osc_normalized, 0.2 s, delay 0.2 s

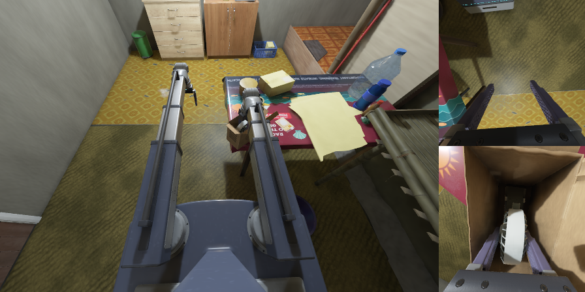R 576 -165 102, 0 0 -100, -80 -60 0, 48. L 793 170 102, 0 0 -100, 0 100 0, 80. Camera 30 -3 788, 53 -2 -85, -4 -100 0

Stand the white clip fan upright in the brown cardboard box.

[0.000, 0.000, 0.000, 0.000, 0.000, 0.000, -0.59, 0.000, 0.000, 0.000, 0.000, 0.000, 0.000, -1.00]
